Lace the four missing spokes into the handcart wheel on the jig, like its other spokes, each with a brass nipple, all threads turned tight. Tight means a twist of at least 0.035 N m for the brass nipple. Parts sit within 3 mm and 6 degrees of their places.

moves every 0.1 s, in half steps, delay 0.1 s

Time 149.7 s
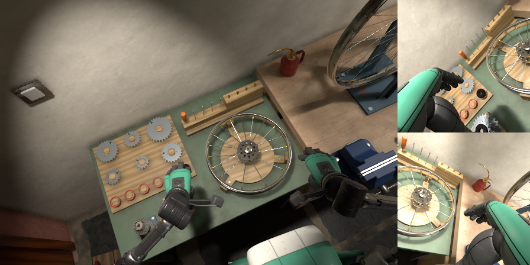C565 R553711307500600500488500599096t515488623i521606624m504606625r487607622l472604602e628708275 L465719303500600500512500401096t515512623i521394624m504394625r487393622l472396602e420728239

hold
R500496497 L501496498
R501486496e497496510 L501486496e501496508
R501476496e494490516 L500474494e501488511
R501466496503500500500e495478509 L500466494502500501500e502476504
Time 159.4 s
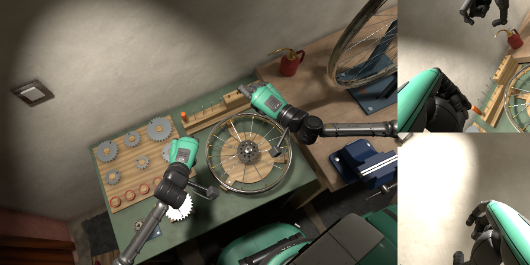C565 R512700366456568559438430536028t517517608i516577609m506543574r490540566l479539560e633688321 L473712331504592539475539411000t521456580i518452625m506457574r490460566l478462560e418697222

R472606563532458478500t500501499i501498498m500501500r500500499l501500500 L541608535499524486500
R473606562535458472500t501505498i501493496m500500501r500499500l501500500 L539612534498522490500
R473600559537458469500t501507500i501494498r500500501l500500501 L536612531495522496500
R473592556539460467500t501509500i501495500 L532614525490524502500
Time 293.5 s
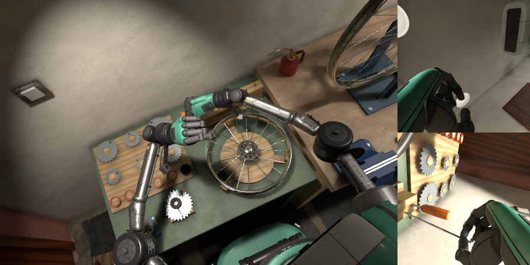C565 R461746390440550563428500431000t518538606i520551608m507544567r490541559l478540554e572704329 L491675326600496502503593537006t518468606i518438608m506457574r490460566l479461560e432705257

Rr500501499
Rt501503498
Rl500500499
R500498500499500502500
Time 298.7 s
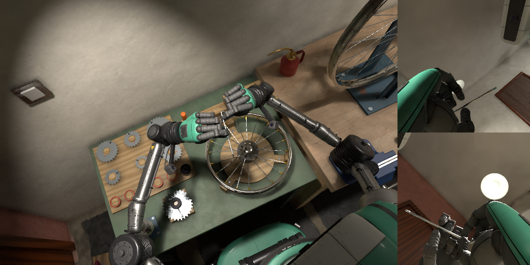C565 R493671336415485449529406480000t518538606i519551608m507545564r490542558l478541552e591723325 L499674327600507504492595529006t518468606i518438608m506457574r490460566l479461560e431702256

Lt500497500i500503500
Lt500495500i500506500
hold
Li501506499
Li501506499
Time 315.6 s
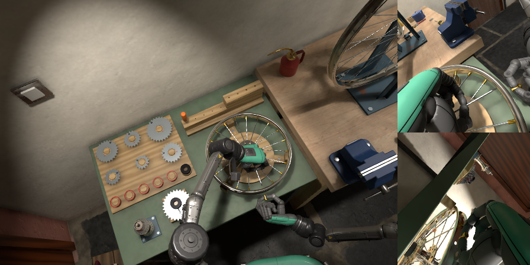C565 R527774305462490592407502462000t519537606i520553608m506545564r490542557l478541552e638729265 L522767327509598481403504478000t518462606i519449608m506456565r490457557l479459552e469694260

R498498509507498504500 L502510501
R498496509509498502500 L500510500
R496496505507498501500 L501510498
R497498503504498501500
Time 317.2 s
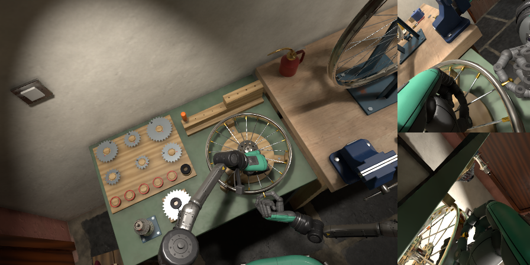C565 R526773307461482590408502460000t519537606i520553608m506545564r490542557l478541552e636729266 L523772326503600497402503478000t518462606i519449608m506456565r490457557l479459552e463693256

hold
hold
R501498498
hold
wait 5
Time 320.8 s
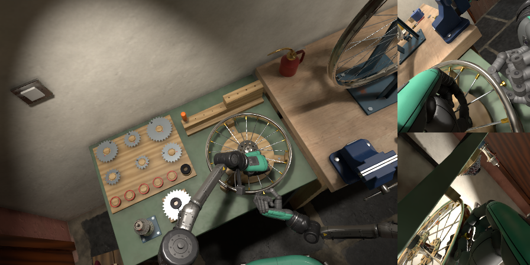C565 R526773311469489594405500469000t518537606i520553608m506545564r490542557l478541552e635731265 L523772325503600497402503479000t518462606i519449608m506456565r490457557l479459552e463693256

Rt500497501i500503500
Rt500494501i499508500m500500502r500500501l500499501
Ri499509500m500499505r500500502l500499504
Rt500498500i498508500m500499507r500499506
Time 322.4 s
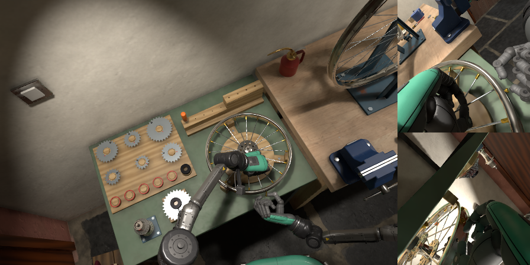C565 R527774306469489594405500469007t517531607i518563608m506544574r490540566l479539559e637732263 L523772325503600497402503479000t518462606i519449608m506456565r490457557l479459552e463693256

hold
hold
R501504496493512499500
R502510494483524498500t500499500i500501500
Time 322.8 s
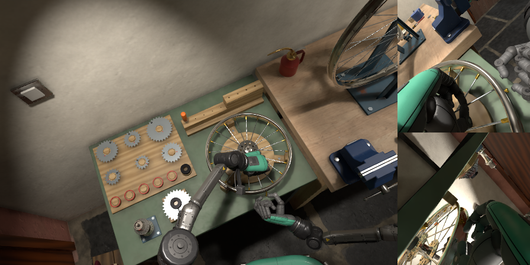C565 R527774306469489594405500469007t517531607i518563608m506544574r490540566l479539560e637731264 L523772325503600497402503479000t518462606i519449608m506456565r490457557l479459552e463693256

R504512493479528497500
R505512494479526497500t500498500
R505512494480526499500
R504512493480526499500i499501500
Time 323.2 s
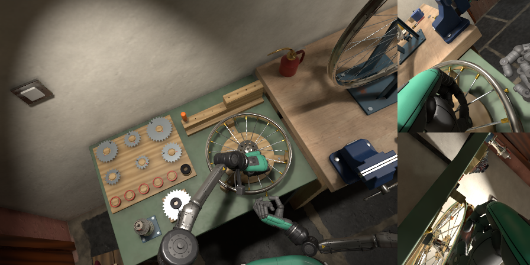C565 R529777305487503599401498487008t517530607i518564608m506544574r490540566l479539560e635736260 L523772325503600497402503479000t518462606i519449608m506456565r490457557l479459552e463693256

R505516494481524497500
R504518498484520497500i500501500e478512495
R503524503489514498500e480508496
R502528507494508500500e485508495
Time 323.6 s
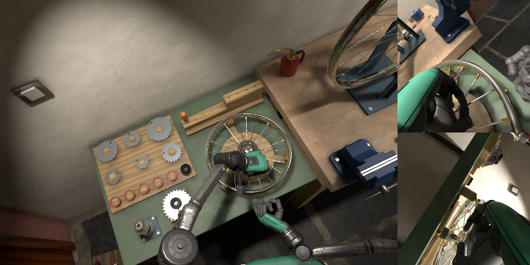C565 R530780304503515599400499503010t517529607i517565608m506544574r490540566l479539560e631740258 L523772325503600497402503479000t518462606i519449608m506456565r490457557l479459552e463693256

R502532510
R501532511
R502520507
hold
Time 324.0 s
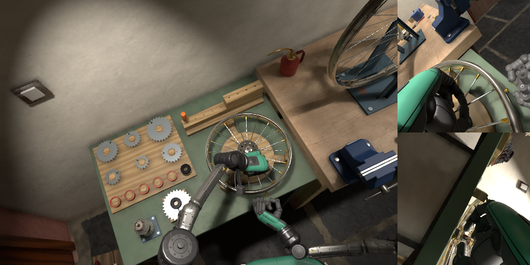C565 R531788306508519598400500509010t517529607i518565608m506544574r490540566l479539560e629742257 L523772325503600497402503479000t518462606i519449608m506456565r490457557l479459552e463693256

hold
hold
R500500506
R501502511501500498500
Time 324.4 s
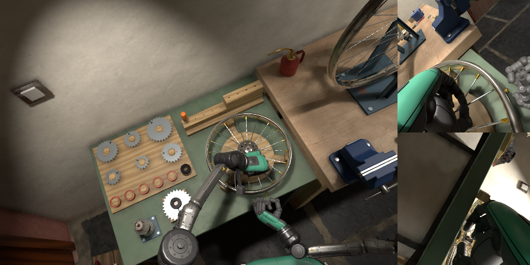C565 R531789306508519598400500508010t517529607i518565608m506544574r490540566l479539560e629742257 L523772325503600497402503479000t518462606i519449608m506456565r490457557l479459552e463693256

R501504514
R503506515503502500500
R502504513
R502504507
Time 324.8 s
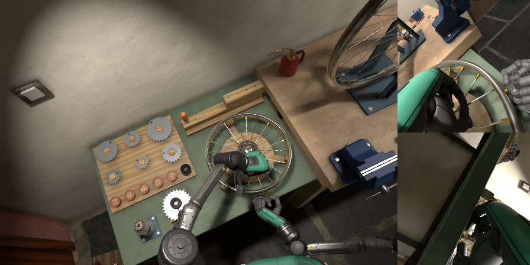C565 R531790310509517598400500509010t517529607i518565608m506544574r490540566l479539560e628742257 L523772325503600497402503479000t518462606i519449608m506456565r490457557l479459552e463693256

R502500504
hold
hold
Rt500503500i500497500
Rt500505500i500495500
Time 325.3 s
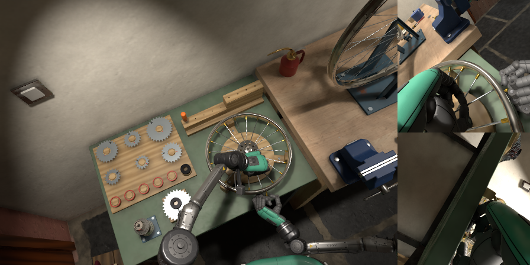C565 R532790311509517598400500509010t517529607i518565608m506544574r490540566l479539560e628742257 L523772325503600497402503479000t518462606i519449608m506456565r490457557l479459552e463693256

hold
R500500500i500495500
Ri500495500
Rt500501500i500495500
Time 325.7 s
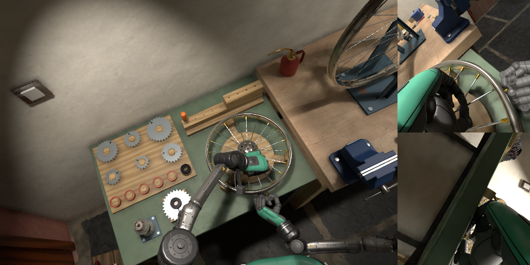C565 R532790311509517598400500509003t517534607i518560608m506544574r490540566l479539560e628742257 L523772325503600497402503479000t518462606i519449608m506456565r490457557l479459552e463693256

Rt501502500i501495500
Rt500499499i500499499
Rt501501498i501497498m500500499r500500499l500500499
Rt501503498i501497497m500500497r500500497l500500497
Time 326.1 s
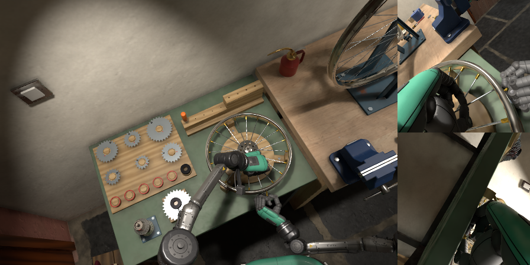C565 R532790311509517598400500509001t517534607i519556608m506544574r490540566l479539560e627742257 L523772325503600497402503479000t518462606i519449608m506456565r490457557l479459552e463693256

Rl501500497
Rt500504499i500496499m500500497r500500497
Rm500500497r500500497l501501498
Rm500500497l500500498
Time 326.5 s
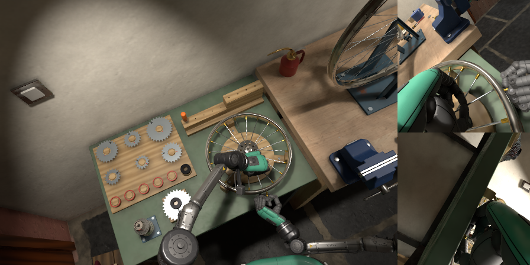C565 R532790311509517598400500509000t518535606i519555608m506544570r490540563l479539556e627742257 L523772325503600497402503479000t518462606i519449608m506456565r490457557l479459552e463693256

Ri501496498m500500497r500500497l500500498
Rm500500497l500500498
R500496497
R500494497m500501498r500501498l500501498
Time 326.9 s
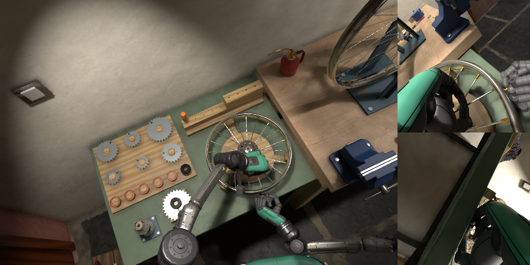C565 R532790310509517598400500509000t517535606i519555608m506544566r490540560l478540554e627742257 L523772325503600497402503479000t518462606i519449608m506456565r490457557l479459552e463693256

R502492494
R504490493i500498499r500502499
Rt501502499m500500501r500501501l501500501
Rm500499502
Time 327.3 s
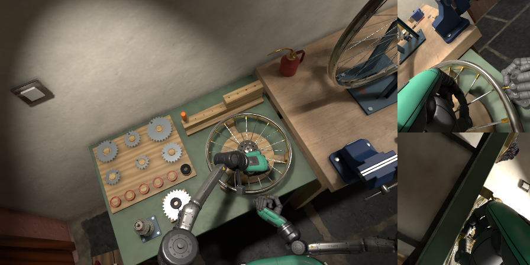C565 R532788309509518598400500509000t517536606i519554608m506545565r490541558l478541552e629742257 L523772325503600497402503479000t518462606i519449608m506456565r490457557l479459552e463693256

Rr500500502l500500502
Rm500500502
hold
hold
hold
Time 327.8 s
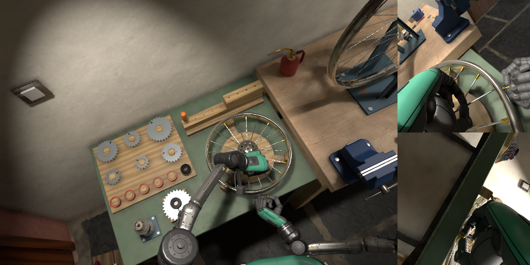C565 R532788309509517598400500509000t518536606i519554608m507544568r490541560l478541554e629742257 L523772325503600497402503479000t518462606i519449608m506456565r490457557l479459552e463693256

R501498498
hold
R501498498
R500498497
R500498497
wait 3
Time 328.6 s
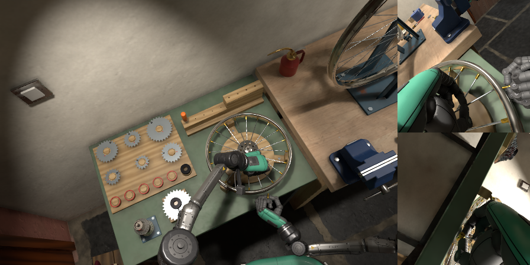C565 R532788309509517598400500509000t518536606i519554608m507544568r490541560l478541554e629742257 L523772325503600497402503479000t518462606i519449608m506456565r490457557l479459552e463693256

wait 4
R502490494
R505480488500498500500
R503478490503492500500
R498480493507488501500
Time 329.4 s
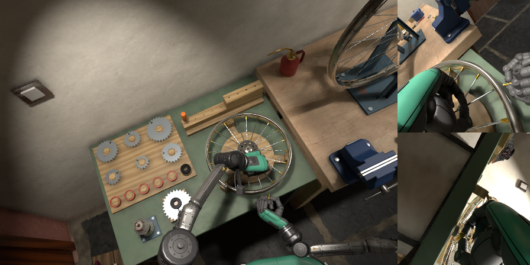C565 R533786308509518598400500509000t518536606i519554608m507544568r490541560l478541554e630741257 L523772325503600497402503479000t518462606i519449608m506456565r490457557l479459552e463693256

R497482495510484501500e514484512
R495484496510480501500
R495484496510480501500
R494484498510480501500
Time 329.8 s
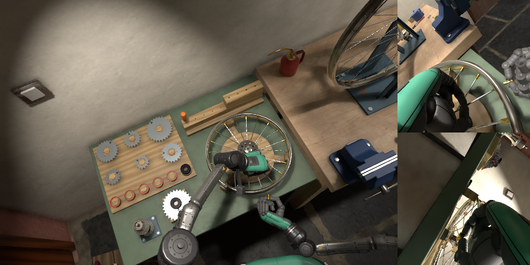C565 R531781306495511599400499495000t518536606i519554608m507544568r490541560l478541554e634738259 L523772325503600497402503479000t518462606i519449608m506456565r490457557l479459552e463693256

R493484496510480501500
R494482498510480501500
R495482496510480501500
R494484495509478502500
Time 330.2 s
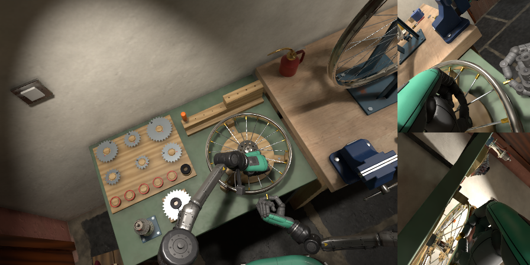C565 R530778306480503598402500480000t518536606i519554608m507544568r490541560l478541554e637735261 L523772325503600497402503479000t518462606i519449608m506456565r490457557l479459552e463693256

R494484498510478501500
R494484500510480501500
R494484500507484501500t499501500
R495488503506488500500
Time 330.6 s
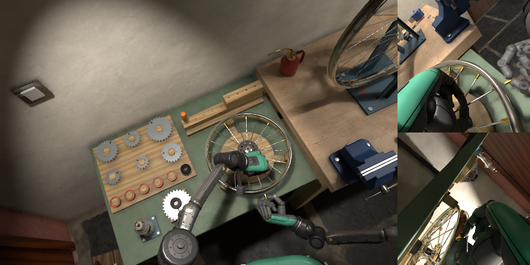C565 R528774305465496594406501465000t518536606i519554608m507544568r490541560l478541554e640731263 L523772325503600497402503479000t518462606i519449608m506456565r490457557l479459552e463693256

R496492507
R497496510502498501500
hold
hold
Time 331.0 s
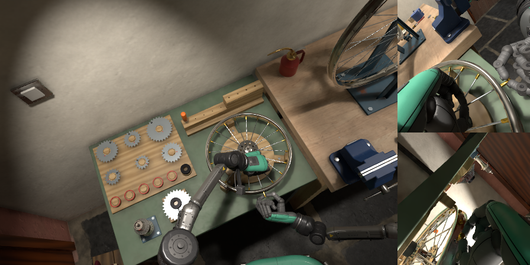C565 R527773307461494592408502461000t517535606i519554608m507544568r490541560l478541554e640729264 L523772325503600497402503479000t518462606i519449608m506456565r490457557l479459552e463693256

R500498500
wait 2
R500498503500504500500
R498498506500506500500e492502503
R496498507502504501500e490500505
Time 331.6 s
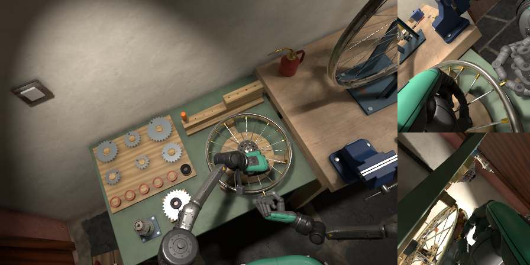C565 R527772307463494593407501463000t517535606i519554608m507544568r490541560l478541554e640729264 L523772325503600497402503479000t518462606i519449608m506456565r490457557l479459552e463693256

R498498506502502501500
R499498504
R499498504
R498498506t501502499
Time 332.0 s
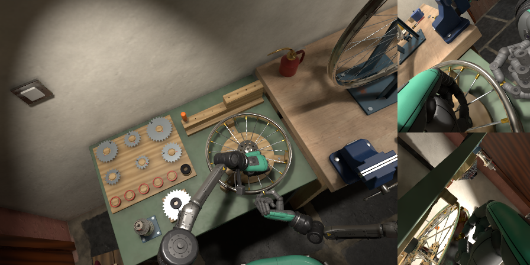C565 R526772309465493593406501465000t517535606i519554608m507544568r490541560l478541554e638729265 L523772325503600497402503479000t518462606i519449608m506456565r490457557l479459552e463693256

R498498506
R498498506
R499498507
R499498504
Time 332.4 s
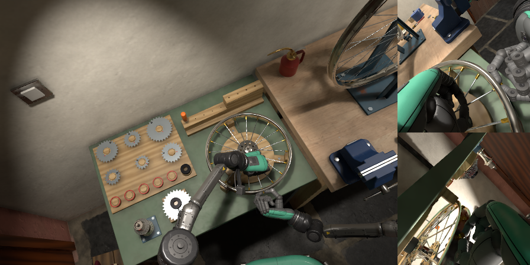C565 R526772310465493593406501465000t518536606i519554608m507544568r490541560l478541554e638729265 L523772325503600497402503479000t518462606i519449608m506456565r490457557l479459552e463693256

hold
hold
hold
Rt500501500i500499500
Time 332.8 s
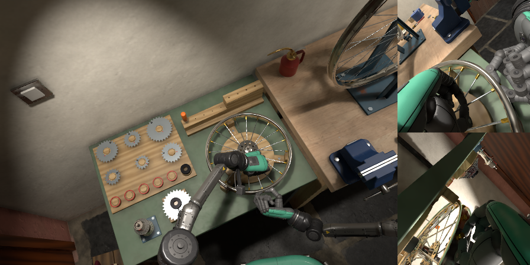C565 R525772310465493593406501465000t518536606i519554608m507544568r490541560l478541554e638729265 L523772325503600497402503479000t518462606i519449608m506456565r490457557l479459552e463693256

Rt500499500i500501500
Rt500498500
Rt500498500i500502500
Rt500497501i499503500
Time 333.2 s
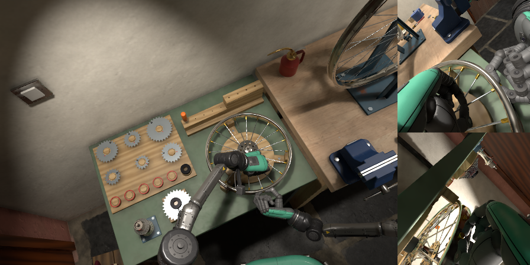C565 R525772310465493593407501465000t518535606i519555608m507544568r490541560l478541554e638729265 L523772325503600497402503479000t518462606i519449608m506456565r490457557l479459552e463693256

Rt500497500i499505500
Rt500499500i499505500m500500502r500500502l500499502
Rr500500503l501498503
Rm500500502l501499504
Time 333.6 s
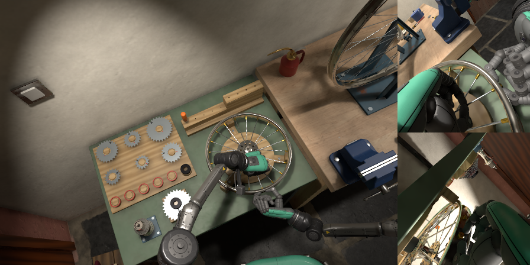C565 R525772310465493593406501465006t517532606i518561608m507544569r490541561l478540555e638729265 L523772325503600497402503479000t518462606i519449608m506456565r490457557l479459552e463693256

Rm500500502r500500502l501499502
Rm500500502r500500502l500500502
Rm500500502
R502500494m500500502
R503502490r500499501
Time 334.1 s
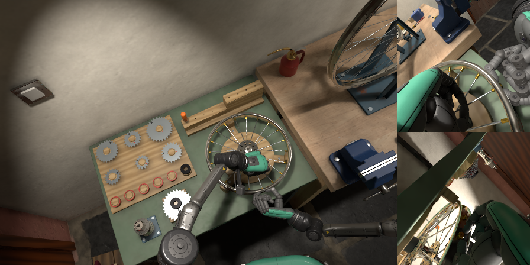C565 R525772310465493593406501465006t517532606i518562608m507544572r490541565l479539559e638729265 L523772325503600497402503479000t518462606i519449608m506456565r490457557l479459552e463693256

R505502485m500500502
R506502487r500499501
R509504492506504502500
R514506499513506506500
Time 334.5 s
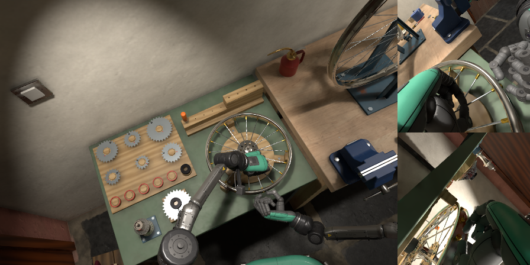C565 R526772308465493593406501465006t517532606i518562608m507544574r490540566l479539559e639729265 L523772325503600497402503479000t518462606i519449608m506456565r490457557l479459552e463693256

R516508500516506509500
R514506502515504507500
R509504505510502503500
R503500505504502501500
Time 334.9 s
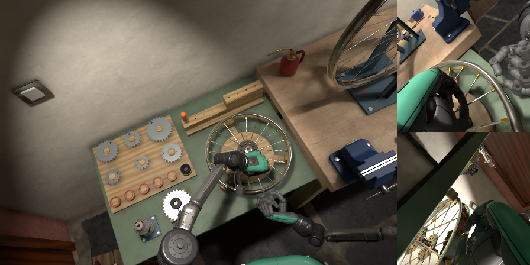C565 R530773308469481593405500468006t517532606i518562608m507544574r490540566l479539559e638732263 L523772325503600497402503479000t518462606i519449608m506456565r490457557l479459552e463693256

R499498504
R498498506
R498498506
R498498506
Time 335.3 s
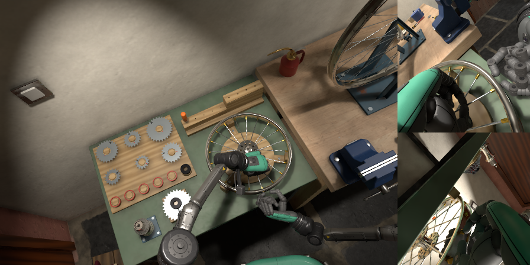C565 R530773310470480593405500469006t517532606i518562608m507544574r490540566l479539559e637733263 L523772325503600497402503479000t518462606i519449608m506456565r490457557l479459552e463693256

hold
Ri500501500 Lt501497499i501505496
hold
hold
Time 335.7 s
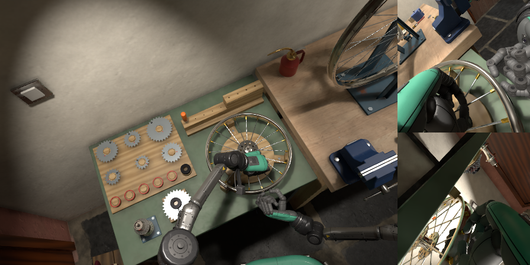C565 R530773310470480593405500469005t517532606i518561607m507544574r490540566l479539559e637732263 L523772325503600497402503478000t518462606i519449608m506456565r490457557l479459552e463693256

R503500490
R508502478i500501501
R512504465
R514498462
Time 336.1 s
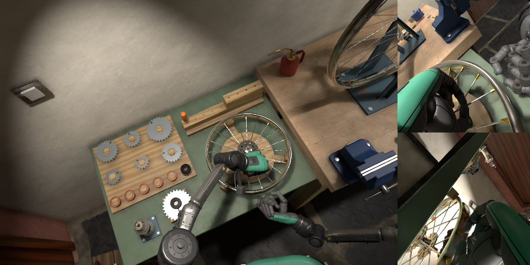C565 R531773307470480593405500469006t517532606i518562608m507544574r490540566l479539559e638733262 L523772325503600497402503479000t518462606i519449608m506456565r490457557l479459552e463693256

R518472470e528486498
R523444483e540470503 Lt501498500i501503498
R525428490i500499500 Lt500499500i500501499
R523430491 Lt500501500i500499500
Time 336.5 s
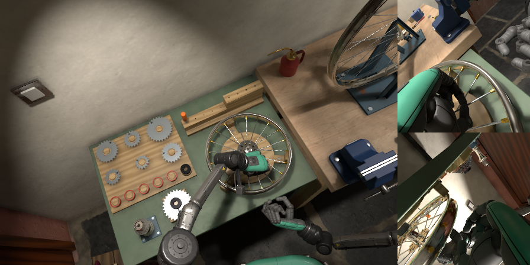C565 R535766301470481593405500469006t518532606i518562608m507544574r490540566l479539559e644730261 L523772325503600497402503479000t518462606i519449608m506456565r490457557l479459552e463693256

R515456495 Lt500502500
R504484498 L500496500t500503500i500498500
L500480500t500507501i499491500m500500502r500502503l500501502
L497458500t500506500i499490500m500499504r500502504l501502503
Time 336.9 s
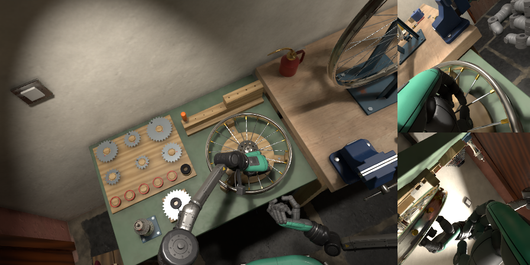C565 R538758300470480593405500469006t518532606i518562608m507544574r490540566l479539559e651726260 L523772325503600497402503479000t518464607i519447608m506456565r490457557l479459552e463693256

L491430495t500502500m500500505r500501503l500501505
L484408491m500501507r500502503
L481398489m500501505r500502503l500500503
L481404489m500501504r500501503
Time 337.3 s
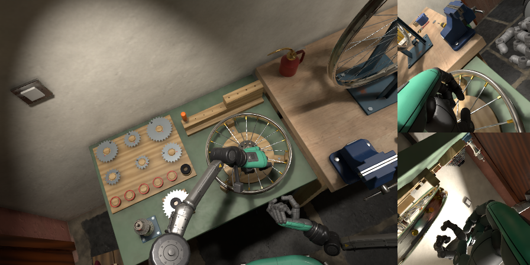C565 R537758301470480593405500469006t518532606i518562608m507544574r490540566l479539559e650726260 L521755324503600497402503478006t518468607i518438608m506456572r490460562l479461557e459685253

L488440492l500500502
L496478499m500500501r500500502
R502500501 Lr500500502
Lr500499501
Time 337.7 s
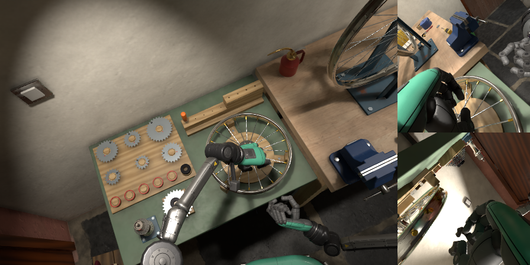C565 R537758300470480593405500469006t518532606i518562608m507544574r490540566l479539559e650726260 L518745323503600497402503478005t518468607i518438608m506457574r490461565l478461559e456679250

Lr500499501
L501500498
hold
L501500498
hold
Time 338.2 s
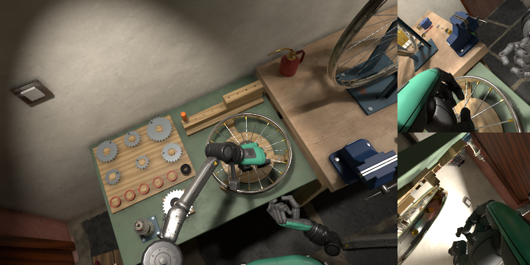C565 R538758301470480593405500469006t518532606i518562608m507544574r490540566l479539559e650726260 L518745323503600497402503478006t518468607i518438608m506457574r490460566l478461559e456679250

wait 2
Lt500503504i499496506m500500504
Lt500515514i498483516m499496522
Lt499529518i501467517m498473543
Lt499537512i505465509m499448545
Lt499530503i506476500m500444527
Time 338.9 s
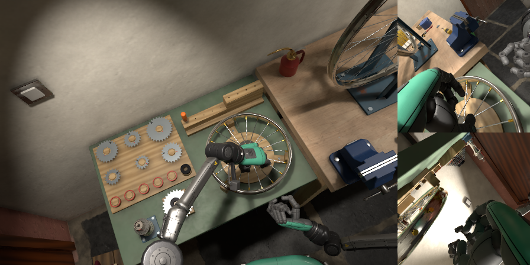C565 R538758301470480593405500469006t518532606i518562608m507544574r490540566l479539559e650726260 L519745323503600497402502478032t518482621i516419624m505452599r490460566l478461559e456679250

Lt498516498i505489498m502464507
Lt498506498m502483499
hold
hold
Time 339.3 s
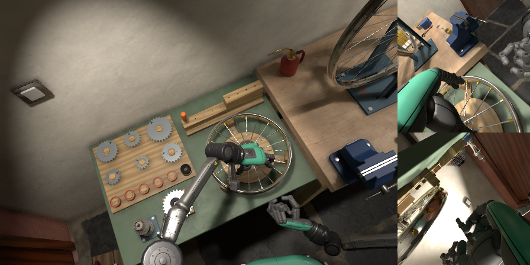C565 R538758301470480593405500469006t518532606i518562608m507544574r490540566l479539559e650726260 L519745323503600497402502478096t516511623i523396625m506397625r490460566l478461559e456679250

Rt504502501i499503501m500499501 Lm500499500
Rt524513502i498520509m499502517r500499505l500500501
Rt541530495i500551508m497527545r498509535l500499513
Rt542546482i505565496m496579544r493551554l493522540
